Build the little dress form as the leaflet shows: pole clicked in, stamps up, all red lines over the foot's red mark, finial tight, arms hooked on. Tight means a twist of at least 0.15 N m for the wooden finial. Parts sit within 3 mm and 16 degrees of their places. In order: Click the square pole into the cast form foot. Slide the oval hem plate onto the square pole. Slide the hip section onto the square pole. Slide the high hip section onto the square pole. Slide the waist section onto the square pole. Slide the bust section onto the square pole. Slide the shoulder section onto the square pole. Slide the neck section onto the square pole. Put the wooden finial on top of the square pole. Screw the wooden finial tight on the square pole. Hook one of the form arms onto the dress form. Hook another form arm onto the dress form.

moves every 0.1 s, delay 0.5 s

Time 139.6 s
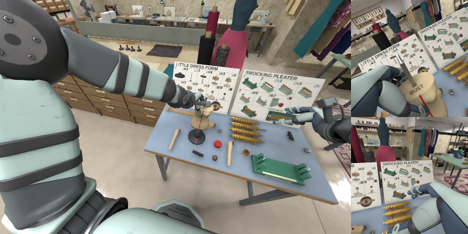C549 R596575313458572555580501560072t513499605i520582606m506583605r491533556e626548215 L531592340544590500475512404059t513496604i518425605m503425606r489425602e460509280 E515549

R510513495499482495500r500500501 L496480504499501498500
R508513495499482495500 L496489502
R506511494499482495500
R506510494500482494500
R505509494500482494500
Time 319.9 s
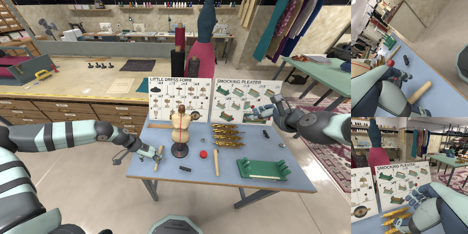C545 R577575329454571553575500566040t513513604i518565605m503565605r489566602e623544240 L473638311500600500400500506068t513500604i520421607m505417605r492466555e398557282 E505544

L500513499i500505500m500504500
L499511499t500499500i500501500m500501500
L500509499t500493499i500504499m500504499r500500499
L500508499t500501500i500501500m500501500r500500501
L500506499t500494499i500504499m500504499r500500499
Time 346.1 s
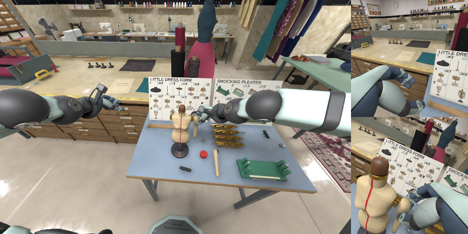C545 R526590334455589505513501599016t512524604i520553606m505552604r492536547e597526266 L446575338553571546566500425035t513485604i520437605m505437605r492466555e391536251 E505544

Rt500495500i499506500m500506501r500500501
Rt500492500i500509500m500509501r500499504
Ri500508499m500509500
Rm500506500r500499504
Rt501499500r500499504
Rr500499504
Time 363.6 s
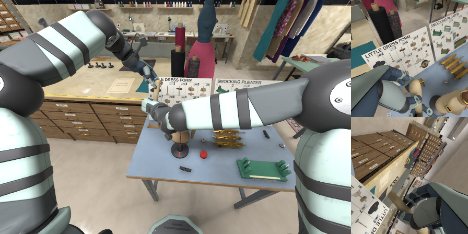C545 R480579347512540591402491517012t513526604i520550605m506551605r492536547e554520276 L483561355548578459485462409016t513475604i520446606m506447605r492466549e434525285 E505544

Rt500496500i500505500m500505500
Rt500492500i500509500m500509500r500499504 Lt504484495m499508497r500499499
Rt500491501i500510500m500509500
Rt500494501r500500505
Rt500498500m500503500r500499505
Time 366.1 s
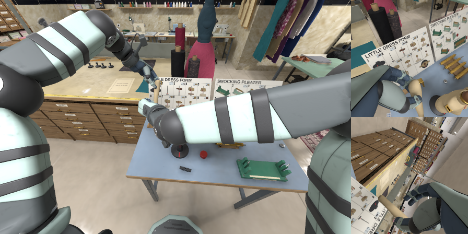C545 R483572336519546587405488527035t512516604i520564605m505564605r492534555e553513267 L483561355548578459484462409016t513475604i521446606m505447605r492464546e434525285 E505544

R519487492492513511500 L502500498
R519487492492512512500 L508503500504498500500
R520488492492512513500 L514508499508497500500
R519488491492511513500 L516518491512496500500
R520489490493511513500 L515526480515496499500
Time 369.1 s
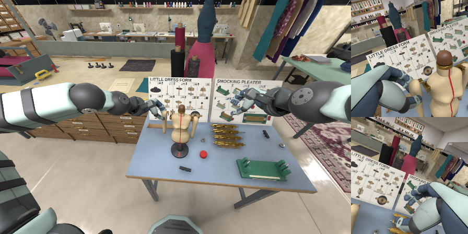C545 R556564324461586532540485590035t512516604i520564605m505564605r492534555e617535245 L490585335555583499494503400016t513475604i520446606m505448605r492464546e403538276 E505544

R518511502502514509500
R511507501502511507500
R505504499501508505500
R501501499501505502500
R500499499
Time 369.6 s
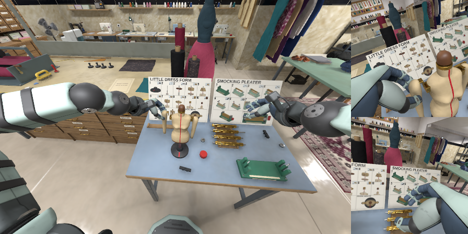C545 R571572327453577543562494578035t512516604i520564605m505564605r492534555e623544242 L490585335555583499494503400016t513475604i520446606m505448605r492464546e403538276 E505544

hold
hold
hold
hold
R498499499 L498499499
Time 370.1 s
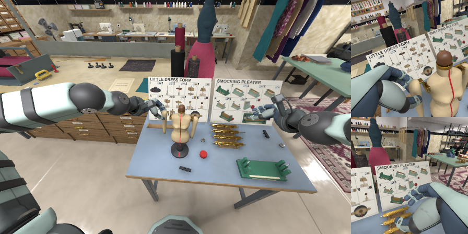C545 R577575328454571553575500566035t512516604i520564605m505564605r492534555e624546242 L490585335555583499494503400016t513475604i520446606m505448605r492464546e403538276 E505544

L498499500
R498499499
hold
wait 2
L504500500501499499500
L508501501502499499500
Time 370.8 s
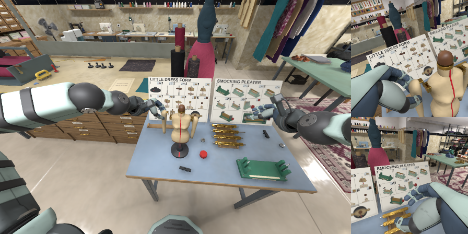C545 R576575329454571554576500565035t512516604i520564605m505564605r492534555e624546242 L490585336555583499494503400016t513475604i520446606m505448605r492464546e403538275 E505544

L507504500
L503506499
L500504499
hold
hold
hold
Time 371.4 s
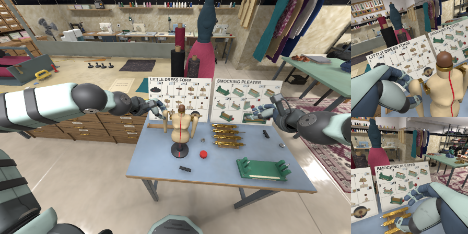C545 R576575329454571554576500565035t512516604i520564605m505564605r492534555e624546242 L492585336556583500494504400016t513475604i520446606m505448605r492464546e404537277 E505544

hold
L500500499
L500501500
L499502500t501484495
L499502499
L499502498
L500502499
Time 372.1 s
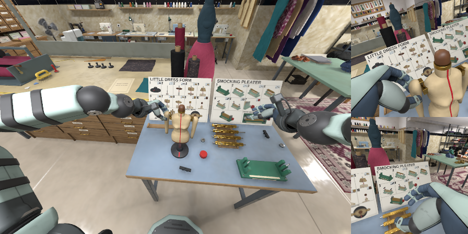C545 R576575329454571554576500565035t512516604i520564605m505564605r492534555e624546242 L493587336556583501494505400016t513475604i520446606m505448605r492464546e404538277 E505544

L500502499
L500502499
L499502499
L499502499
L499503498
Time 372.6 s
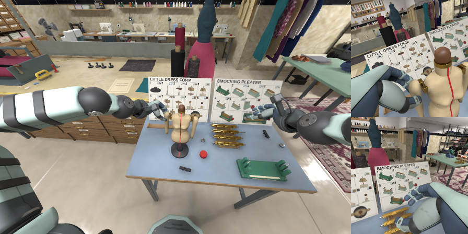C545 R576575329454571554576500565035t512516604i520564605m505564605r492534555e624546242 L493588337556583501494505400016t512475604i520446605m505447605r492464546e404538278 E505544

hold
L499502499t504484495i498511496
L500502499
L500503499
L499502499
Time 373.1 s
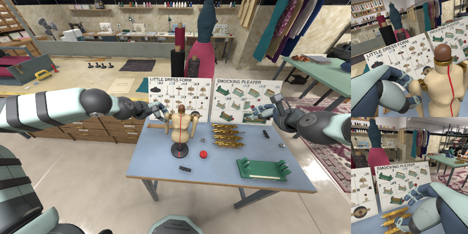C545 R576575329454571554576500565035t512516604i520564605m505564605r492534555e624546242 L493590337556583501494505400016t512475604i520446605m505447605r492464546e404539278 E505544

L499503499
L499503499
L499499499
hold
hold
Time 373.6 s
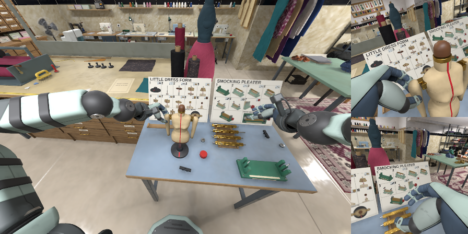C545 R576575329454571554576500565035t512516604i520564605m505564605r492534555e624546242 L493591337556583501494505400016t513475604i520446605m505448605r492464546e404539279 E505544

hold
Lt501484495i498510497
hold
Lt501486496i498509497m500506497
Lt500494499i499504499m500503499
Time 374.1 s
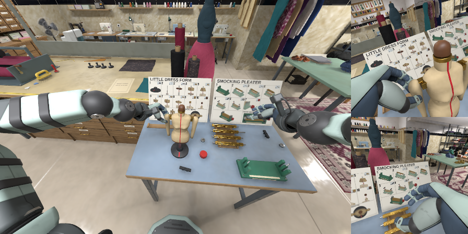C545 R576575329454571554576500565035t512516604i520564605m505564605r492534555e624546242 L493591337556583501494505400016t514475604i520446605m505448605r492464546e404539279 E505544

Lt501500500i501500500m500499500
Lt500501500i501499500
L499500499i500499500
Lt500501500m500498500
Lt500502500i500498500m500497500
Lt500506500i500494500m500493500r500501502
Lt500509500i500492500m500490500r500502505
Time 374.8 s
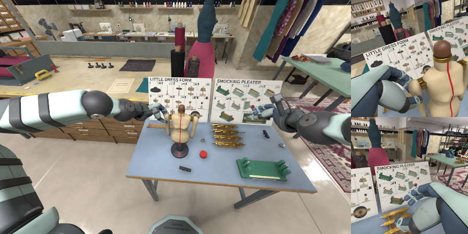C545 R576575329454571554576500565035t512516604i520564605m505564605r492534555e624546242 L493591337556583501494505400018t513477604i521445606m505447605r492464546e404539279 E505544

Lt500507500r500502506
Lt499504500r500501505
Lr500500504
Lr500500503
hold
hold
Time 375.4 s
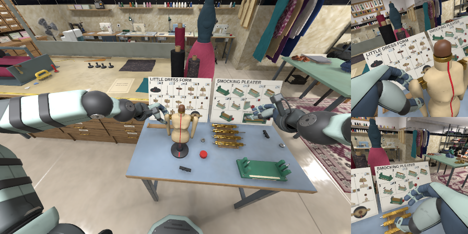C545 R576575329454571554576500565035t512516604i520564605m505564605r492534555e624546242 L493591337556583501494505400030t513482604i520439606m505440605r492465549e404539279 E505544

L492496499
L483493500
L473495499500499500500
L468499498500497499500
L472505498499493496500
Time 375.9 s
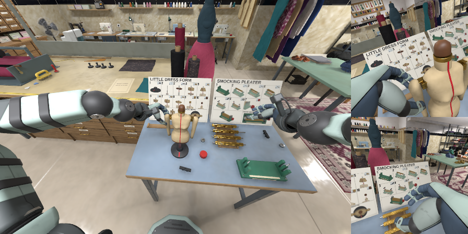C545 R576575329454571554576500565035t512516604i520564605m505564605r492534555e624546242 L493591337556583501494505400038t512486604i520436606m505435605r492466555e404539278 E505544

L478510500498488493500
L479506503498485493500
L475499505498484494500
L471491506499483494500
L469487505500483495500
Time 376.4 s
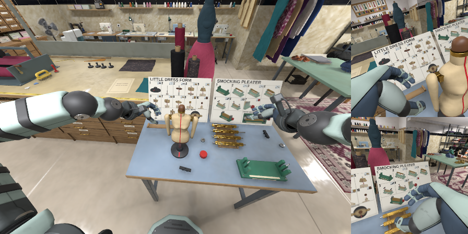C545 R576575329454571554576500566035t512516604i520564605m505564605r492534555e624546242 L482590337557582503498505400038t512486604i520436606m505435605r492466555e397542273 E505544

L469485502500483496500
L470483500500483497500
L471480497500483498500
L472479494501484498500
L474480492501484499500
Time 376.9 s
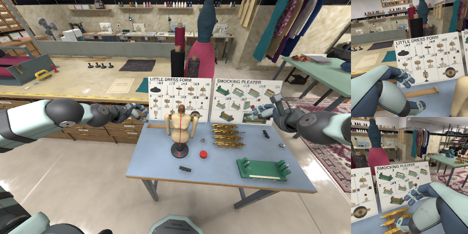C545 R576575329454571554576500565035t512516604i520564605m505564605r492534555e624546242 L469590340564575517526500403038t512486604i520436606m505435605r492466555e391548266 E505544

L477482491501485499500
L483485492501488500500
L489490494501492500500
L495495497501496500500
hold
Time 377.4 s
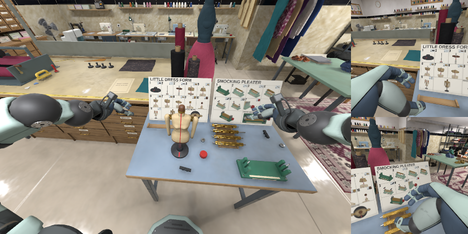C545 R576575329454571554576500565035t512516604i520564605m505564605r492534555e624546242 L453580339559572537553499415038t512486604i520436606m505435605r492466555e388547259 E505544

hold
hold
hold
hold
hold
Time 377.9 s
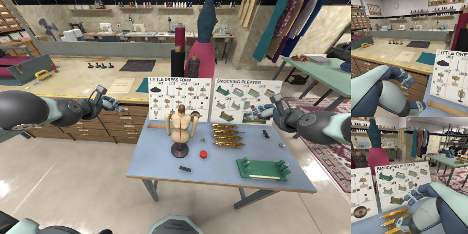C545 R576575329454571554576500565035t512516604i520564605m505564605r492534555e624546242 L446575337553571547566500425038t512486604i520436606m505435605r492466555e388544256 E505544

hold
hold
hold
hold
hold
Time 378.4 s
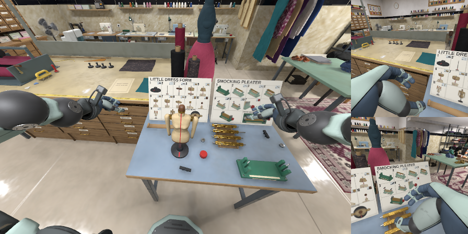C545 R576575329454571554576500565035t512516604i520564605m505564605r492534555e624546242 L446575337553571547566500425038t512486604i520436606m505435605r492466555e388544256 E505544

hold
hold
hold
hold
hold
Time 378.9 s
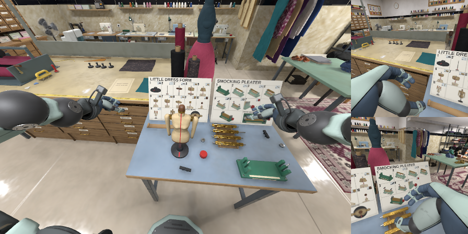C545 R576575329454571554576500565035t512516604i520564605m505564605r492534555e624546242 L446575337553571547566500425038t512486604i520436606m505435605r492466555e388544256 E505544

done
